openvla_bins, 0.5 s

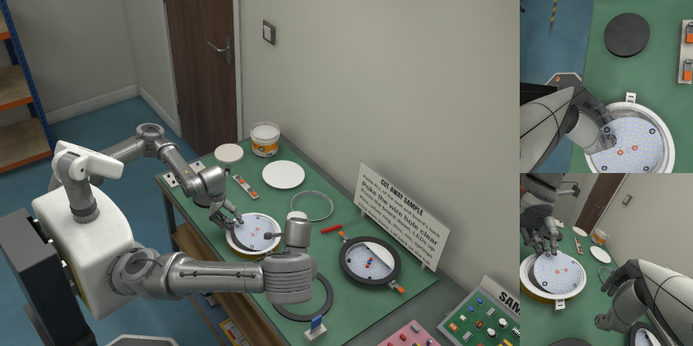R 104 207 1641, 2 62 78, 10 -78 62, 43, tips 14 21 134, 26 80 136, 7 80 135, -11 43 71. L -83 177 1792, 69 62 36, 69 -42 -60, 20, tips 16 -32 135, 25 -69 135, 7 -69 135, -11 -43 71. Base. Camera 1402, 0 -75 -66

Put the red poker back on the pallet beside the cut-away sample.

128 128 128 128 128 128 105 128 128 128 128 128 128 128 128 128 128 128 128 123 133 134 133 111 145 49 128 128 128 129 129 128 128 128 128 128 128 128 128 128 128
